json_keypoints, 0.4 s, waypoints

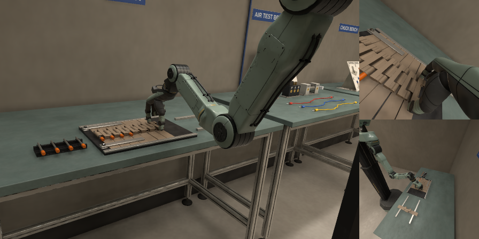R 674 -191 33, 0 1 -100, 96 -28 0, 53, tips 20 7 149, 19 104 150, 8 54 76, -14 51 67. Camera -80 638 403, 57 -76 -30, -79 -62 7
{"arm": {"points": [673.7, -191.8, 153.3, 638.7, -180.9, 33.4, 708.4, -201.1, 33.2], "thumb": [19.8, 7.4, 148.9], "index": [19.5, 104.5, 150.0], "middle": [7.8, 53.7, 75.9], "ring": [-13.6, 51.3, 67.0]}}

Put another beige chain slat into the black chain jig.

{"arm": {"points": [673.3, -190.0, 153.2, 636.2, -178.5, 33.3, 710.1, -199.8, 33.1], "thumb": [19.6, 3.8, 148.8], "index": [19.3, 108.5, 149.9], "middle": [7.8, 53.9, 76.4], "ring": [-13.5, 51.4, 66.9]}}
